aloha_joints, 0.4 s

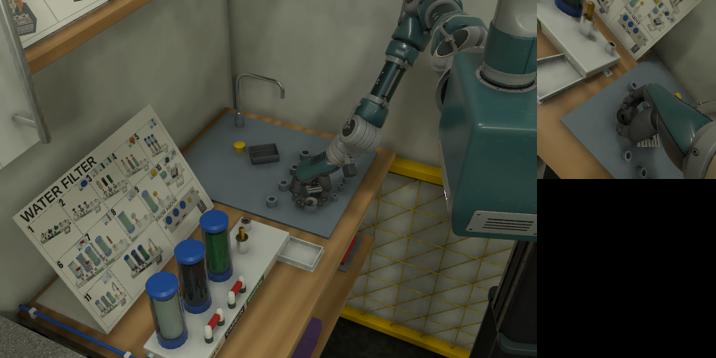R joints 47 87 -108 121 -14 -35 104, 321 -333 32, 0 1 -100, 100 -2 0, 26, tips 15 25 124, 24 66 125, 6 65 125, -9 40 59, -21 40 54. Torso joints 852. Base. Camera 282 708 962, 10 -76 -64, -99 -12 -2
[0.825, 1.517, -1.890, 2.107, -0.246, -0.612, 1.811, 0.27, 0.015, 0.025, 0.124, 0.024, 0.066, 0.125, 0.006, 0.065, 0.125, -0.009, 0.040, 0.059, -0.021, 0.040, 0.054, 0.852, 0.000, 0.000, 0.000]

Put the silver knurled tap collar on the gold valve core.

[0.917, 1.460, -1.799, 2.224, 0.061, -0.766, 1.566, 0.12, 0.017, 0.039, 0.121, 0.023, 0.059, 0.123, 0.006, 0.060, 0.123, -0.010, 0.041, 0.057, -0.021, 0.041, 0.052, 0.852, 0.000, 0.000, 0.000]
